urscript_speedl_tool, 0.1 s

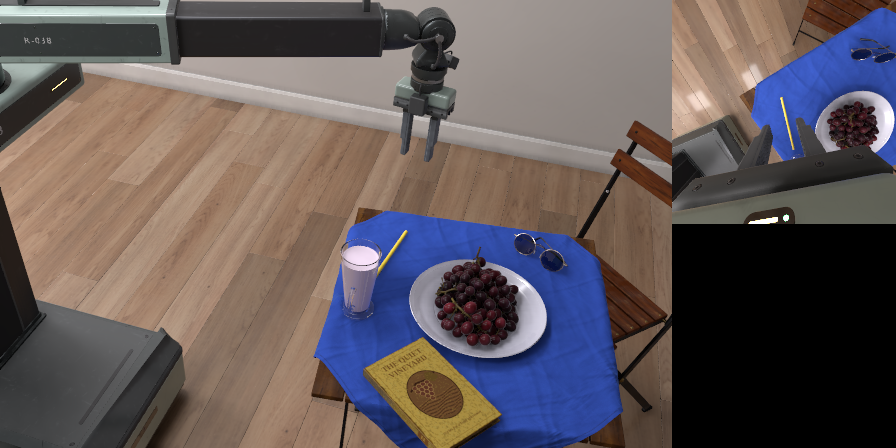R 197 816 1251, -3 100 -6, 89 0 -45, 40. Camera 1743, 2 63 78, 100 -4 0

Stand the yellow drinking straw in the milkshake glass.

speedl(in_tool([0.004, 0.005, 0.100, 0.00, 0.00, 0.00]), a=5)
rq_move(162)
